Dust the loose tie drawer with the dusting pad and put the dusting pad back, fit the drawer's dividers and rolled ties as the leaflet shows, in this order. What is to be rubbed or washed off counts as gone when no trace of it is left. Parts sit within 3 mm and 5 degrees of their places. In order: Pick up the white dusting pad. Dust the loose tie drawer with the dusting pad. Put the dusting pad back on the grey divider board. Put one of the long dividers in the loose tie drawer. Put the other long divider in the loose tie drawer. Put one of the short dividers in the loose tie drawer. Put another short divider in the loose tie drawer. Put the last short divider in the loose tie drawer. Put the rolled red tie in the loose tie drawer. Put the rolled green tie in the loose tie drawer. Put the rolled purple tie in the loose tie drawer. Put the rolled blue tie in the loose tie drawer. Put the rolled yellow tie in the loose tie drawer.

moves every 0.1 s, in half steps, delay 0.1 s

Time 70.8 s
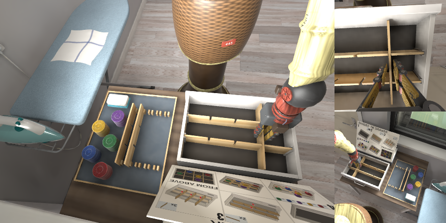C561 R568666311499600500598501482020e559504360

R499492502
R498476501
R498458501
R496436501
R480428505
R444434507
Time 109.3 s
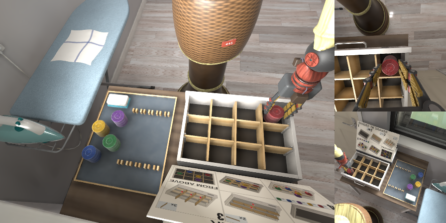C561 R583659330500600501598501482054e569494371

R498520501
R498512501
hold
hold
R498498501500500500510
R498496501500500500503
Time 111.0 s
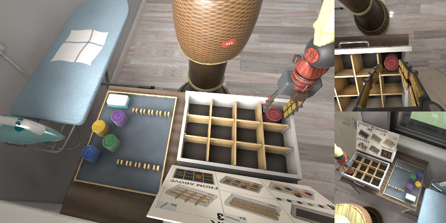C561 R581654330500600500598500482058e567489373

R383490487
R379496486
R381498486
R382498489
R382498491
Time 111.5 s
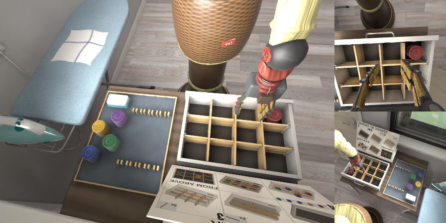C561 R556651327501600500598500482068e549486372

R381496488
R381498488
R381498486
R382498489
R383496487
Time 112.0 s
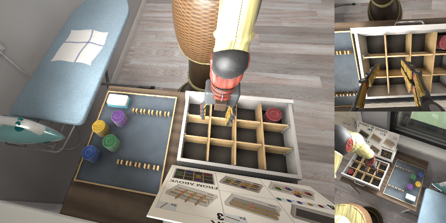C561 R526651324501600500598499482070e530488371

R382498489
R383498487
R383498487
R383498487
R385496487
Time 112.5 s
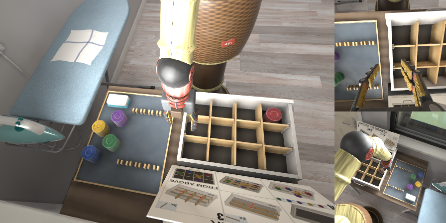C561 R496651320501600500598499482070e512491371

R384496489
R384496489
R384496489
R385496487
R385496487
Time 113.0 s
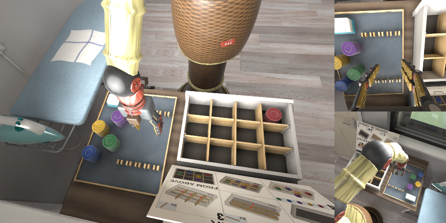C561 R463651316501600501598499482070e496498371

R385496487
R388496490
R398498491
R413500491
R439504495
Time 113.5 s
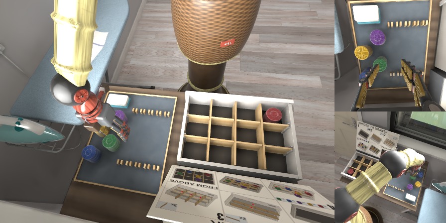C561 R436651313501600501598500482070e481508372

R463508498
R485508500
R498506501
R501502502498498501500
hold
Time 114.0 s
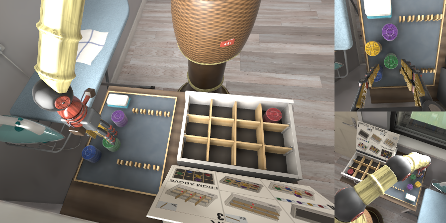C561 R424653312500600501598500481070e476514372

R501496502
hold
hold
hold
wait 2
R503496503
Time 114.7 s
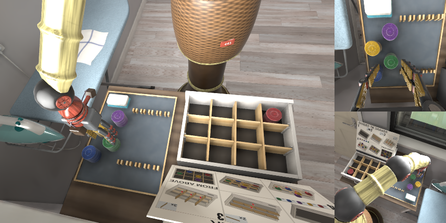C561 R424654312500600500598500482070e476514372

R505496504
R505494504
R503494503
hold
hold
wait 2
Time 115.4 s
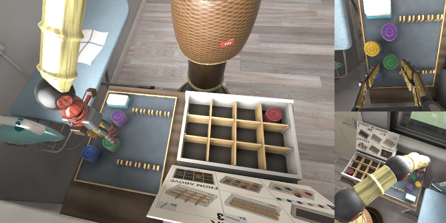C561 R425654312500600500598500482070e477514372

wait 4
R503508503
R503522503500502500500
R505534504
R504538501
R503534503
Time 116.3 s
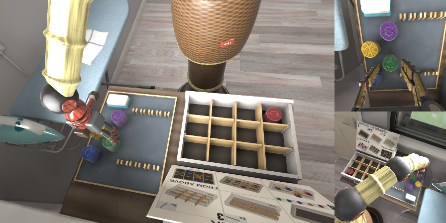C561 R425659312500600500598500481070e476517371

R503528503499500502500
R501512502
hold
hold
R501496504500500500480
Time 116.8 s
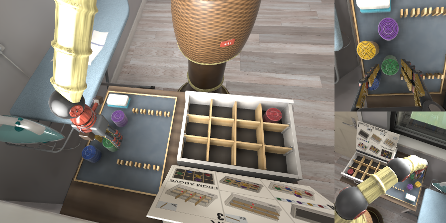C561 R425664312499600500598501481070e475521370

hold
hold
hold
hold
hold
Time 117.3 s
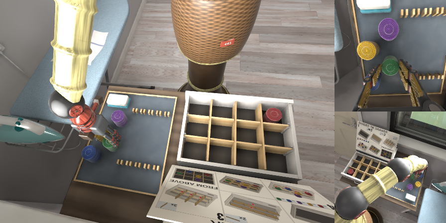C561 R425665312499600500598501482055e475522370

hold
hold
R503496503500500500494
hold
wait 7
R501478502
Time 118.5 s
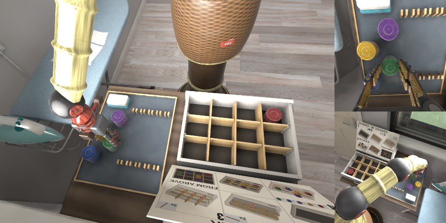C561 R425665312499600500598501482054e475521370

R502456501
R500424500
R505406504
R524402505
R550412506
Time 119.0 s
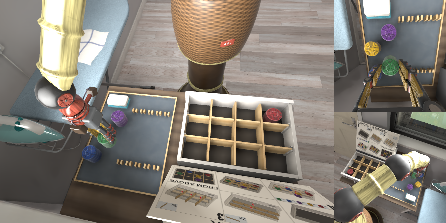C561 R425650312499600500598501482054e477512372

R581444509
R602476513
R614498516
R613496514501500498500
R612496516
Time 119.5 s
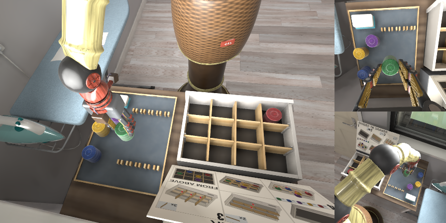C561 R448641314498600500598501481054e490496375

R614496516
R614496516
R613496514
R613498514
R613496514
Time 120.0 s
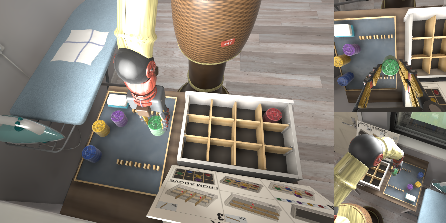C561 R477641318499600500598501481054e505488375

R614496516
R612496516
R600498514
R582502511
R556508508
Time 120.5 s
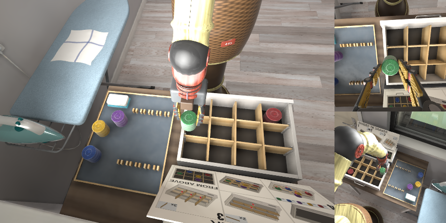C561 R503641320499600500598501481054e520483375

R532512505
R514512502
R504508501
R501502502
hold
